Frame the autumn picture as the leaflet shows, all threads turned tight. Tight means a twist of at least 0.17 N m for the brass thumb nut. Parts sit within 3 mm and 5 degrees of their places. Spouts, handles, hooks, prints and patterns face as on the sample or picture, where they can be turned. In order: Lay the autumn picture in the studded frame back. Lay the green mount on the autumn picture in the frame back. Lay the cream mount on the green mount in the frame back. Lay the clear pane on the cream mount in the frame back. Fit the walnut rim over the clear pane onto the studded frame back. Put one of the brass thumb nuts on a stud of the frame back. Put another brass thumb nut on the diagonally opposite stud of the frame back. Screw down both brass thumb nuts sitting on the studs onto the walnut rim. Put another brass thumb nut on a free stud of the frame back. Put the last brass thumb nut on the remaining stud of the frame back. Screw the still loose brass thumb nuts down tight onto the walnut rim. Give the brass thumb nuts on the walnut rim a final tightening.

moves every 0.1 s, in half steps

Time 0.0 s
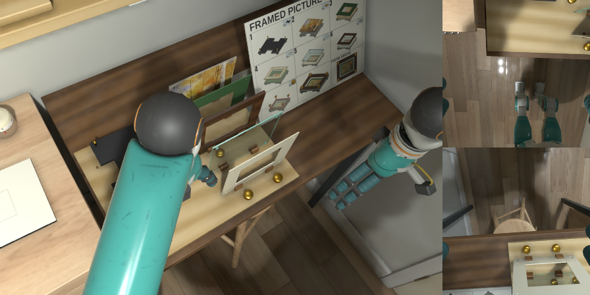C561 R585663324500600500415501448126t500425646i512574647m488574647e657623329 L494649307501600500585499552126t500575645i512426647m488426647e483616237

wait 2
L501500498 B501500500
L504500497 B502500500
L504500496 B503501500
L504500496 B504501500
L505500494 B505501500
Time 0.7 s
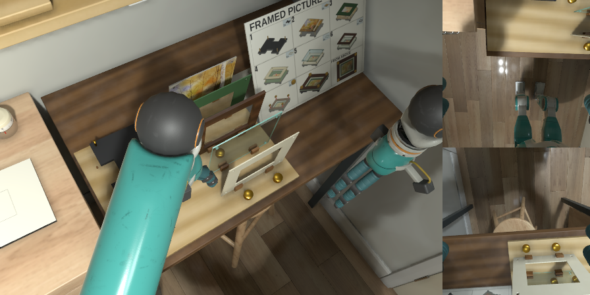C561 R584663325500600500415501448126t500425646i512574647m488574647e656623330 L494649306501600500585499552126t500575645i512426647m488426647e482616237

L508500493 B505501500
L509500491 B506501500
L510500489 B507501501
L511500487 B508501501
L513500487 B509501500
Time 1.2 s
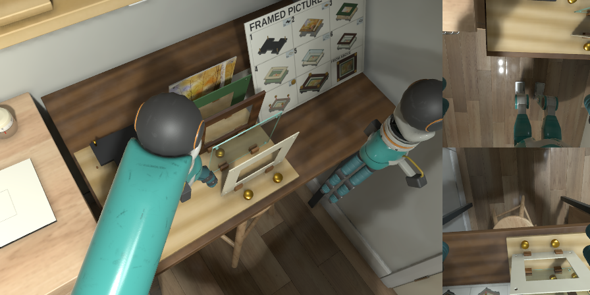C561 R581663328500600500415501448126t500425646i512574647m488574647e654623333 L494649306501600500585499552126t500575645i512426647m488426647e479615237

L514500485 B510502500
L514500485 B511502500
L514502485 B512502501
L515502483 B512502501
L518500482 B512502500
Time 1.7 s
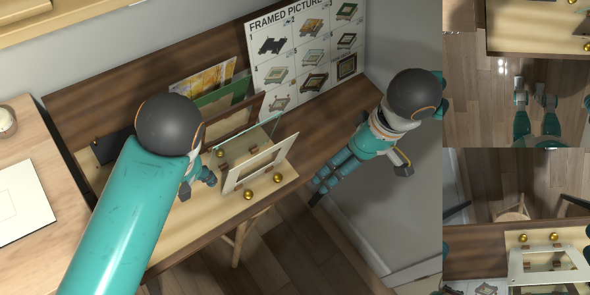C561 R577663332500600500415501447126t500425646i512574647m488574647e650623338 L494649306501600500585499552126t500575645i512426647m488426647e473615238

L519498480 B513502500
L519498480 B514502501
L519500480 B514503501
L520502479500502500500 B515503500
L521502477e500492482 B515502500
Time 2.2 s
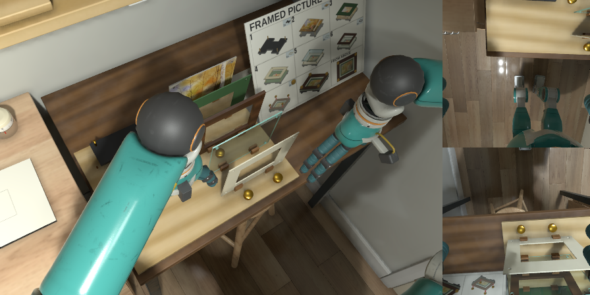C561 R572663338500600500415501447126t500425646i512574647m488574647e644623344 L494649306500600500585500552126t500575645i512426647m488426647e467614240

L522500478 B516502501
L524500479 B516503501
L521500477 B516503500
L522500475 B517503500
L523500476 B517503501
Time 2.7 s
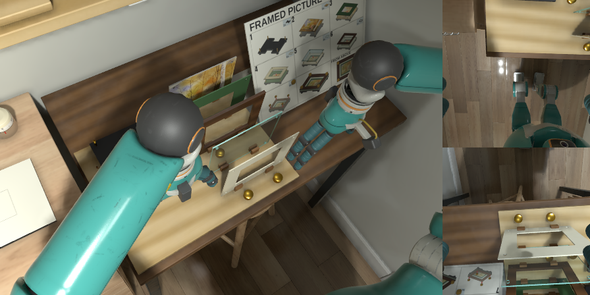C561 R566663345500600500415501447126t500425646i512574647m488574647e638623350 L494649306500600500586499552126t500575645i512426647m488426647e461613243

L523500476 B517503501
L523500476 B517503501
L523500476 B517503500
L523500476 B517503500
L523500476e504492484 B517502501
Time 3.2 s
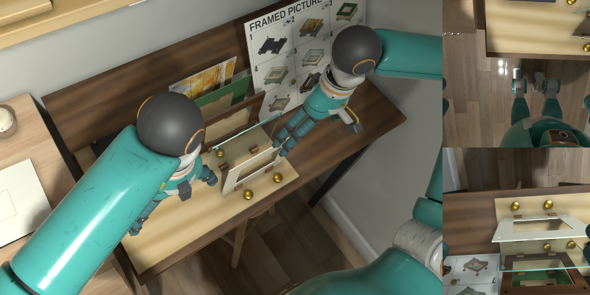C561 R559663352500600500415501447126t500425646i512574647m488574647e632623358 L494649307500600500585499552126t500575645i512426647m488426647e455612246

L523500476 B517502501
L524500474 B517503501
L522500475 B516503500
L521500477500502500500 B516503500
L523500478 B516503501
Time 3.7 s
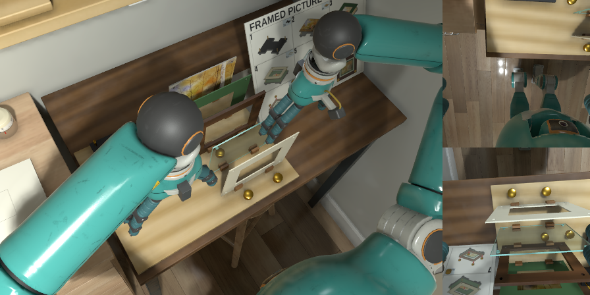C561 R553663359500600500415501447126t500425646i512574647m488574647e626623365 L494649307500600500586500552126t500575645i512426647m488426647e449610250

L523500478 B516503501
L521500477 B515502501
L520500479 B515502500
L520500479 B514502500
L519500481 B514503500
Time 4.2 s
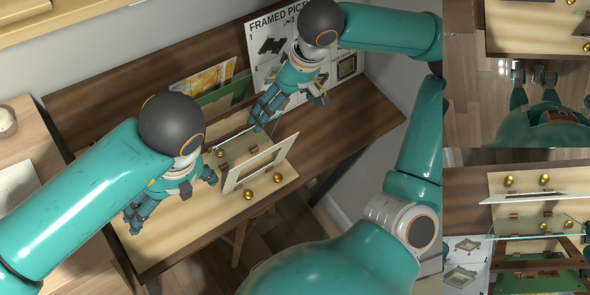C561 R548663365500600500415501447126t500425646i512574647m488574647e620623371 L495649307500600500586500552126t500575645i512426647m488426647e444610255

L517500480 B513503501
L516500481 B513502501
L517500484 B512502501
L516500486 B511502500
L515500485 B510502500
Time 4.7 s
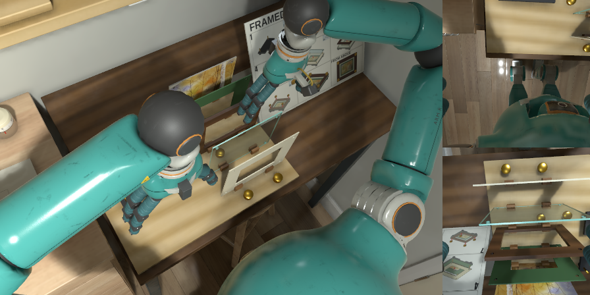C561 R543663370500600500416501446126t500425646i512574647m488574647e615623376 L494649307500600500586500552126t500575645i512426647m488426647e439610260

L513500484 B509501500
L512500486 B509501500
L513500489 B508501500
L509500491 B507501501
L507500490 B507501501
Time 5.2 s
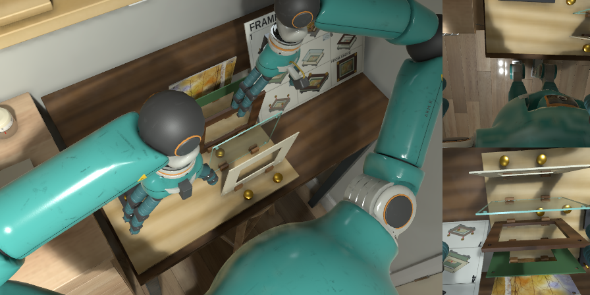C561 R539663374500600500416501446126t500425646i512574647m488574647e612623380 L494649307500600500585500552126t500575645i512426647m488426647e437610263

L507500490 B506501500
L507500495 B505501500
L506500497 B503501500
L505500496 B502501500
B502500500
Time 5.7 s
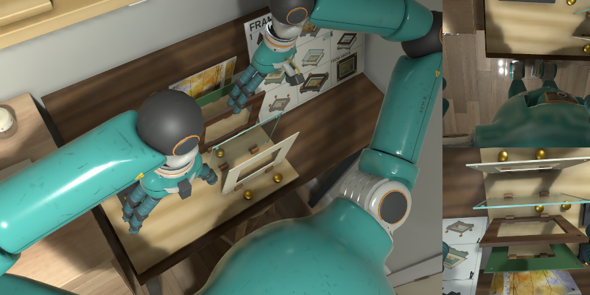C561 R538663375500600500416501446126t500425646i512574647m488574647e610623382 L494649307500600500585500552126t500575645i512426647m488426647e435610265

L501500498
hold
hold
hold
hold
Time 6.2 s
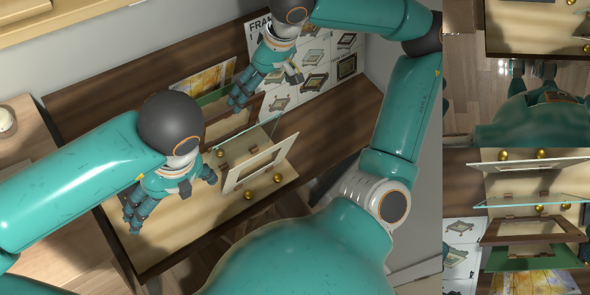C561 R538663375500600500416501446126t500425646i512574647m488574647e610623382 L494649307500600500585500552126t500575645i512426647m488426647e435610265

hold
R500498500e497504505 L500498500e495504509
R501484498e489516521 L501486498e488512537
R501466498502500501500e480518530 L501468498502500501500e483512559
R502452501e474512529 L503454499e488504566
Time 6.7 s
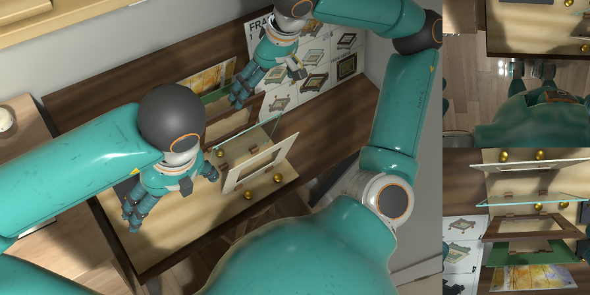C561 R538657375500600501416500446126t500425646i512574647m488574647e608626385 L495644307500600501585499552126t500575645i512426647m488426647e433611272

R502446501e472502524 L503448499e496496561
R501452498e473496518 L500452500499500502500e500494552
R500466500e485486508 L499464502e500496543
R498486504e495486502 L498484504498500499500e499510540
R498500504498500499500 L497500505e497518528
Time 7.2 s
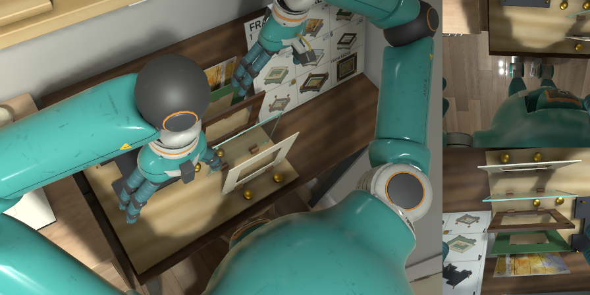C561 R538648375500600501416500446126t500425646i512574647m488574647e603624389 L495635307501600500585499552126t500575645i512426647m488426647e432611285

Le501514516
hold
hold
hold
E508507
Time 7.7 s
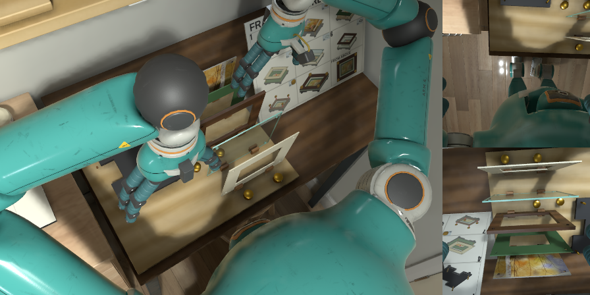C561 R538648375500600500416500446126t500425646i512574647m488574647e603625389 L494635307500600500585499552126t500575645i512426647m488426647e432613287

E530527
E556549
E570562
E561554
hold
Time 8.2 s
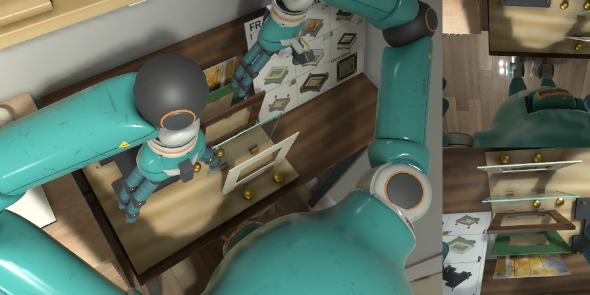C561 R538648375500600500416500446126t500425646i512574647m488574647e603625389 L494635307500600500585500552126t500575645i512426647m488426647e432613287

hold
hold
hold
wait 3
Lt500501499i500499499m500499499
Lt500508496i500492496m500492496
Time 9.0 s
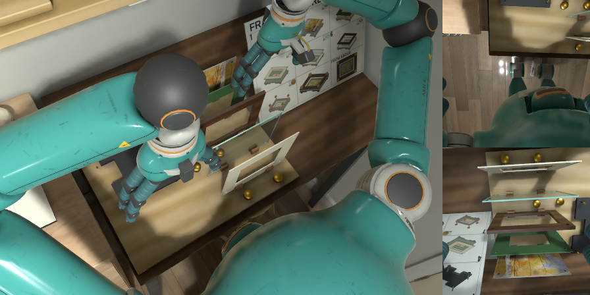C561 R538648375500600500416500446126t500425646i512574647m488574647e603625389 L494635307500600500585500552126t500576645i512426646m488426646e432613287

Lt500517489i500482490m500482490
Lt500523483i500476485m500476485
Lt500520483i500479485m500479485
Lt500512489
Lt500506495i500493495m500493495
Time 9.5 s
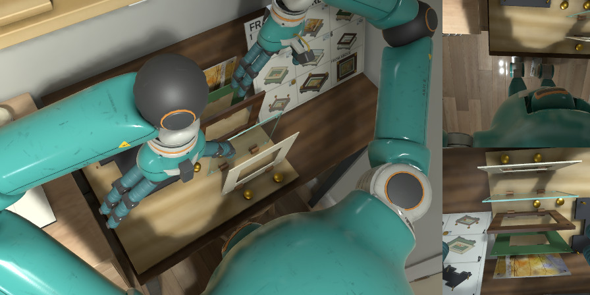C561 R538648375500600500416500446126t500425646i512574647m488574647e603625389 L494635307500600500585500552126t500601626i512401631m488401631e432613287

Li500497498m500497498
hold
R499504501500502500500t500507500i500493500m500493500 L496502501t500498501i500501501m500501501
R499512501500508500500t500512500i500488500m500488500e507496499 L491506506501500496500t500493505i500505504m500505504e489506486
R500528503500518500500t500511500i500489500m500489500e518492493 L479514513504498493500t500498501i500501501m500501501e476510467
R501546507500532500500t500509499i500490499m500490499e528490492 L465526521509498489500t500493506i500506505m500506505e464516443
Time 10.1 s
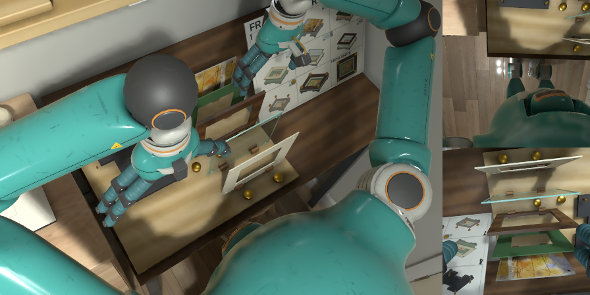C561 R537651376500600500412500452110t500436646i512563647m488563647e605624389 L492636309503600502585497553126t500598628i512400631m488400631e430614284

R501564510500544500500t500507500i500489500m500489500e530498493 L452538531511498483500t500500501i500499499m500499499e452526420
R500578514500554500500t500506500i500489500m500489500e525510497 L436546541514496477500t500494504i500503502m500503502e450538409
R496580524500560500500t500506500i500488500m500488500 L426554548516496476500t500503498i500499499m500499499e452554412
R487566538500562500500t500507500i500489500m500489500 L425556549519496476500
R476548552500564500500t500507500i500489500m500489500 L423558550520496475500t500504497
